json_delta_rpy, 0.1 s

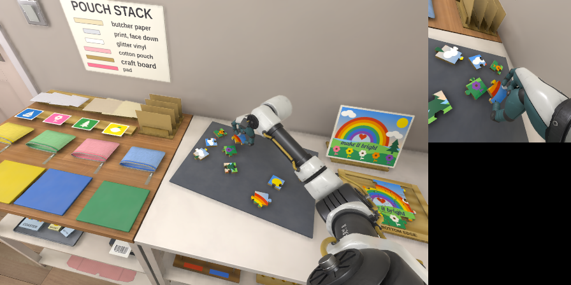R 517 -510 45, -1 -1 -100, 100 -5 -1, 28, tips 16 18 108, 16 77 108, 6 45 63, -10 43 55, -22 42 51. Base. Head -35 38. Camera 107 -55 579, 58 -45 -68, -58 -81 5

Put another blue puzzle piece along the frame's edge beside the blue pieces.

{"arm": {"position": {"x": -3.3, "y": 1.8, "z": -0.1}, "rotation": {"roll": 0.1, "pitch": -0.1, "yaw": 7.1}, "grip": 0.13}}
